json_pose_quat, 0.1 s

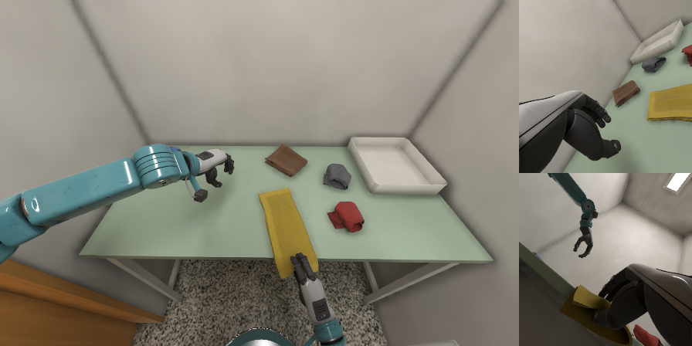R 318 -125 807, 89 16 -42, 41 8 91, 23, tips 15 27 125, 21 64 125, 4 65 125. L 535 66 956, 21 -14 -97, -79 55 -26, 35, tips 15 -22 124, 21 -72 125, 4 -72 125. Base. Head -5 46. Camera 148 -7 1366, 69 -6 -72, -9 -100 0
{"right": {"position": [0.318, -0.125, 0.807], "rotation": [0.348, 0.538, 0.648, 0.412], "gripper": 0.023, "thumb": [0.015, 0.027, 0.125], "index": [0.021, 0.064, 0.125], "middle": [0.004, 0.065, 0.125]}, "left": {"position": [0.535, 0.066, 0.956], "rotation": [0.061, -0.459, 0.879, -0.114], "gripper": 0.035, "thumb": [0.015, -0.022, 0.124], "index": [0.021, -0.072, 0.125], "middle": [0.004, -0.072, 0.125]}, "base": [0.000, 0.000, 0.000], "head": [-0.088, 0.803]}

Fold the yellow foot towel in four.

{"right": {"position": [0.316, -0.125, 0.805], "rotation": [0.347, 0.542, 0.647, 0.408], "gripper": 0.013, "thumb": [0.015, 0.033, 0.125], "index": [0.021, 0.059, 0.125], "middle": [0.004, 0.060, 0.125]}}
